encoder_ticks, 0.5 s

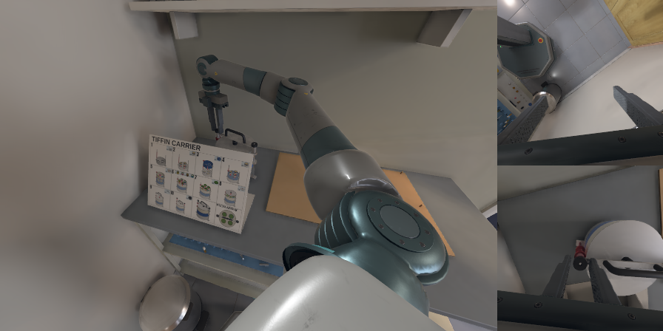R joints 96 46 -86 66 -90 99 101, 716 -446 1068, 0 0 -100, -99 -15 0, 36. L joints 62 127 -39 129 121 -100 12, 198 554 1193, 0 0 -100, 0 100 0, 128. Torso joints 726. Base. Head -45 41. Camera 113 -59 1459, 53 -53 -66, -70 -71 0
3139,2573,1065,2794,1026,3172,3199,36,2750,3496,1605,3511,3422,912,2181,128,726,0,0,2048,1541,2519

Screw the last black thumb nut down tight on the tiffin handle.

3142,2574,1058,2797,1031,3167,2393,36,2751,3496,1604,3511,3422,913,2181,128,726,0,0,2048,1541,2519
